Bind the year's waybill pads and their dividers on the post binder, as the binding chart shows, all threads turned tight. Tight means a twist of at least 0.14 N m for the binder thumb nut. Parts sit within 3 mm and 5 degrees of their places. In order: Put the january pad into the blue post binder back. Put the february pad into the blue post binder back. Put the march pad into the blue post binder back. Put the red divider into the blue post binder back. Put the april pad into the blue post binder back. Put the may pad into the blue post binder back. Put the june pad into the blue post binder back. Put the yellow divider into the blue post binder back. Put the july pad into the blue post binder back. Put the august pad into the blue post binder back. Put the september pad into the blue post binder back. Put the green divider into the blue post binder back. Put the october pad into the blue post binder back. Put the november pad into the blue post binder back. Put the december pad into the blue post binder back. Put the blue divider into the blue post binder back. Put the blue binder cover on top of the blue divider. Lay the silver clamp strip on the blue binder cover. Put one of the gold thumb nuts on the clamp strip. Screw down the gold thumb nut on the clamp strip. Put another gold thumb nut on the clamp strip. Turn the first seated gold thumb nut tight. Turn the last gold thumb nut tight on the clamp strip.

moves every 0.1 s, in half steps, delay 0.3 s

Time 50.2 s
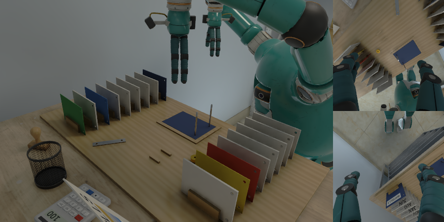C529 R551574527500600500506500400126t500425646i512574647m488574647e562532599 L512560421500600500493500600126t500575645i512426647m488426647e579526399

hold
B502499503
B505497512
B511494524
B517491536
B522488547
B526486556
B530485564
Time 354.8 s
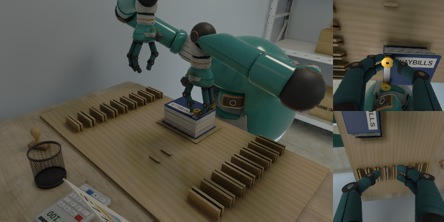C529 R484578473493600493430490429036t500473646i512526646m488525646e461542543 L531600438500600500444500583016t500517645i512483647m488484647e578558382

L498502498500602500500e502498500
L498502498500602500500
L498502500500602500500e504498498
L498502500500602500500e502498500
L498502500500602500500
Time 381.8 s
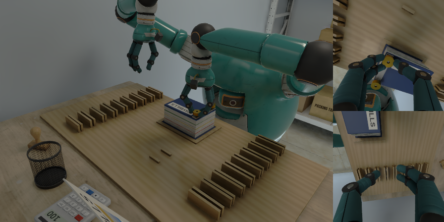C529 R484578473493600493430490429036t500473646i512526646m488525646e461542544 L531601438500600500413500548015t500518644i512484646m488488646e584544385

L496500498500552500500
L496498498500552502500
L496500498500554502500
L494500498500554500500e496508498
L494498500500554500500
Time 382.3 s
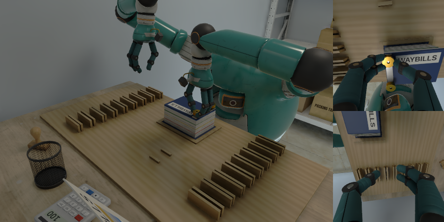C529 R484578473493600493430490429036t500473646i512526646m488525646e461542544 L531601438501600500447500585015t500518644i512484646m488488646e582548383

L494500500500552500500
L494500500500552500500
L494498500500554500500
L494500500500554502500
L494500500500554502500e496506500
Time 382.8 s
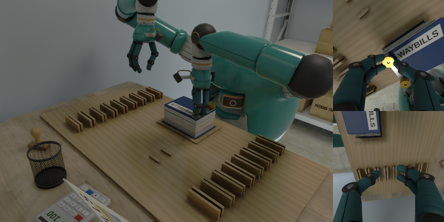C529 R484578473493600493430490429036t500473646i512526646m488525646e461542543 L531601437501600500496500600015t500519645i512485646m488488646e581551383

L494498502500554500500
L494498502500554500500
L496500502500554500500
L496500502500554500500
L496498502500554500500
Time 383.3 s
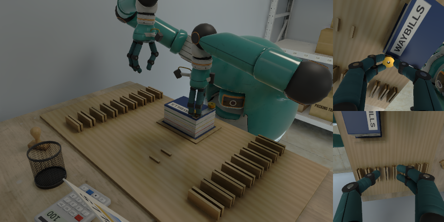C529 R484578473493600493430490429036t500473646i512526646m488525646e461542544 L531601437501600500546500589015t500519645i512485646m488488646e580555382

L496500502500552500500
L496500504500552500500
L496498504500554500500e496504500
L496498504500554500500e498496502
L498500504500554500500e506488500
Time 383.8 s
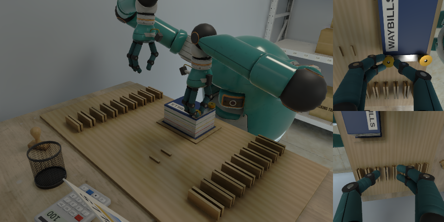C529 R484578473493600493430490429036t500473646i512526646m488525646e461542544 L531601437500600500583500556015t500519645i512485646m488488646e578559382

L498500504502554500500i500515494m500512496
L498498504502554500500
L498498504500548500500e494504502
L498500504500534500500
L500500502500486500500
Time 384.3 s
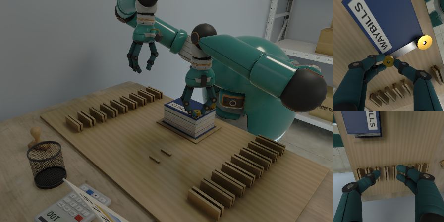C529 R484578473493600493430490429036t500473646i512526646m488525646e461542544 L531601437500600500600500508015t500519645i512485646m488488646e578559382

Lm500509495
hold
hold
hold
Rt500493500i500508500m500508500 L500498502t500491497i500509497m500506498
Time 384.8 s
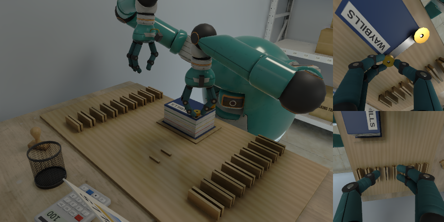C529 R484578473493600493430490429036t500473646i512526646m488525646e461542544 L531601437500600500600500501015t500519645i512484646m488489645e579558382

Rt500484500i500516500m500516500 Lt500499500i500501500m500501500
Rt500477500i500523500m500523500 Lt500501500i500499500m500499500
Rt500479500i500521500m500521500 L500498502t500503500i500498500m500498500
Lt500503500i500497500m500496500
Rm500507500 L500492502t500507500i500492500m500489500
L502462498500498500500i500492500m500486500e512464505
L505432492500494500500t500502500i500496500m500490500e524444506
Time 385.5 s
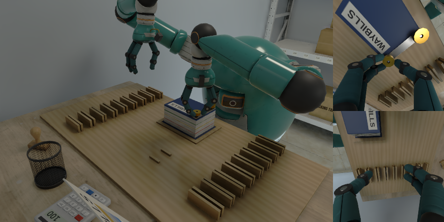C529 R484578473493600493430490429082t500450646i512549647m488548647e461542543 L531601437500600500600500501020t500522645i512482647m488487646e579558382

L518432477500482500500t500507500i500491500m500488500e534454502
L531452460500468500500t500515500i500484500m500484500e557464490
L537472449502462500500t500523500i500476500m500478500e573466487
L539482449502462500500t500521500i500478500m500479500e571480485
L539488451500462500500t500514500e563494486
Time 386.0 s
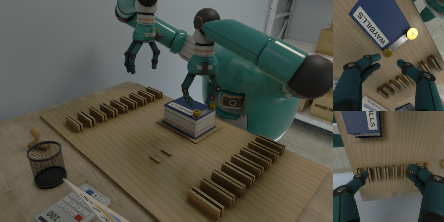C529 R484578473493600493430490429089t500446646i512552647m488553647e461542544 L533588433500600500599500511041t500530645i512472647m488471646e587548382

L539488451500462500500e561498488
L537488449500460500500m500497500e560498492
L537486449500460498500
L539486449500462498500i500499500
L539486449500462500500
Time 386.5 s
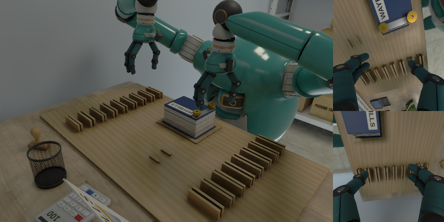C529 R484578473493600493430490429089t500446646i512552647m488553647e461542544 L544584419500600501589500546088t500554646i512448647m488448646e606545378

L539488449500462500500
L537488451500462500500
L533488458498466500500
L528490464498474498500
L515494479500484500500e520496505
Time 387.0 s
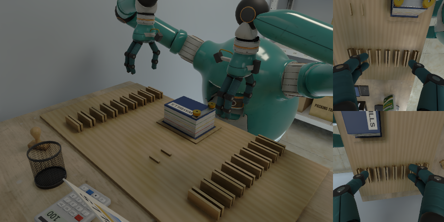C529 R484578473493600493430490429089t500446646i512552647m488553647e461542544 L554580405500600501566499575089t500554646i512448647m488447647e621546377

hold
hold
hold
hold
hold
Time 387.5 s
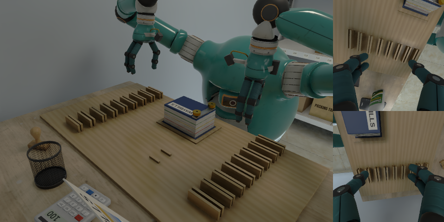C529 R484578473493600493430490429089t500446646i512552647m488553647e461542544 L559578399500600501552500585089t500554646i512447647m488447647e626546378

hold
hold
hold
hold
hold
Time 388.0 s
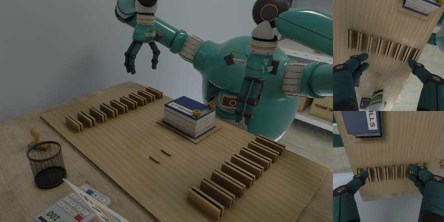C529 R484578473493600493430490429089t500446646i512552647m488553647e461542544 L559578399500600501553500585089t500554646i512447647m488447647e626546378

hold
hold
hold
